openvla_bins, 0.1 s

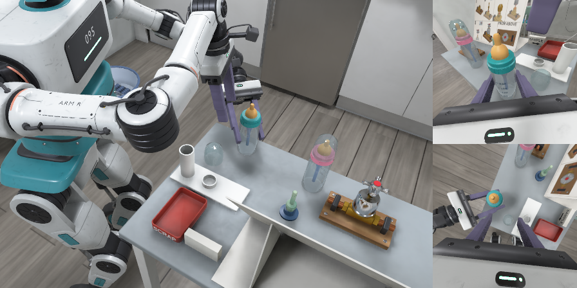R 27 -96 907, 17 70 70, -26 71 -65, 72. L 95 -20 1011, 20 94 -29, -97 15 -18, 57. Base. Camera 773, 2 -70 -72

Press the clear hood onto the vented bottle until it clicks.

122 137 135 127 124 116 144 128 128 128 128 128 128 104 128 128 128
